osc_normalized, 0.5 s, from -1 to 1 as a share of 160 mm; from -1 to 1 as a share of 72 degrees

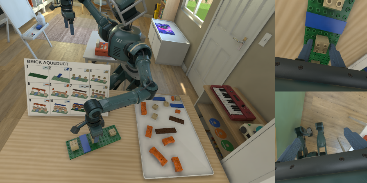R 359 -211 1075, 0 0 -100, 0 -100 0, 110. L 495 511 843, -1 -1 -100, -10 -100 1, 42. Base. Camera 645 895 1526, -52 -54 -66, -80 57 17

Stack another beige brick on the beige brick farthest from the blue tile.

[0.000, 0.000, 0.000, 0.000, 0.000, 0.000, -1.00, -0.255, 0.024, 0.230, 0.000, -0.001, 0.055, 0.23, 0.000, 0.000, 0.000]
